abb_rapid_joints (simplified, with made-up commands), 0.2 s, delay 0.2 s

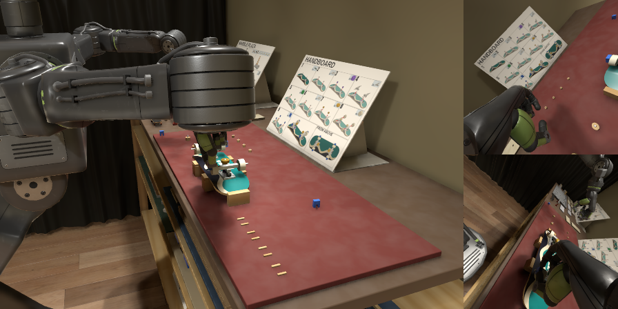R joints 102 49 -108 127 93 -41 -14, 358 -69 85, 11 0 -99, 6 100 0, 3, tips 18 34 106, 18 59 107, 6 45 62, -10 42 56, -22 41 51. L joints 110 75 -108 115 82 -54 23, 469 304 131, 0 0 -100, -94 34 0, 12, tips 17 -28 106, 17 -66 108, 7 -43 74, -10 -41 66, -22 -39 59. Torso joints 402. Base. Camera 136 -851 425, 31 88 -36, 94 -34 -1
T_ROB_R: MoveAbsJ [102.2,49.5,-108.3,127.0,93.4,-40.5,-14.0], v10, fine, tool0;
T_ROB_R: g_MoveTo 3.3;
T_ROB_R: Set_thumb [17.7,33.7,106.2];
T_ROB_R: Set_index [18.3,58.6,107.5];
T_ROB_R: Set_middle [6.4,45.2,62.3];
T_ROB_R: Set_ring [-10.4,42.0,56.2];
T_ROB_R: Set_little [-21.8,41.5,51.3];
T_ROB_L: MoveAbsJ [110.5,75.4,-108.2,115.0,81.6,-54.5,23.5], v10, fine, tool0;
T_ROB_L: g_MoveTo 11.8;
T_ROB_L: Set_thumb [17.5,-27.6,106.3];
T_ROB_L: Set_index [17.4,-65.7,108.0];
T_ROB_L: Set_middle [6.6,-43.2,73.7];
T_ROB_L: Set_ring [-9.8,-40.6,65.9];
T_ROB_L: Set_little [-21.6,-39.2,59.4];
Set_torso [401.6];
Set_base [0.0,0.0,0.0];

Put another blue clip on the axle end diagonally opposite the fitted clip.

T_ROB_R: MoveAbsJ [101.8,49.5,-108.5,126.7,93.1,-40.3,-14.2], v10, fine, tool0;
T_ROB_R: g_MoveTo 0.0;
T_ROB_R: Set_thumb [17.9,39.6,103.5];
T_ROB_R: Set_index [19.4,52.8,104.5];
T_ROB_R: Set_middle [6.4,44.4,62.8];
T_ROB_R: Set_ring [-10.6,42.2,55.8];
T_ROB_R: Set_little [-21.3,41.0,51.7];
T_ROB_L: g_MoveTo 11.6;
T_ROB_L: Set_thumb [17.5,-27.4,106.3];
T_ROB_L: Set_index [18.0,-65.7,107.7];
T_ROB_L: Set_middle [6.6,-44.1,73.0];
T_ROB_L: Set_ring [-9.9,-40.6,66.0];
T_ROB_L: Set_little [-21.3,-39.1,58.8];
Set_base [0.1,0.0,0.0];
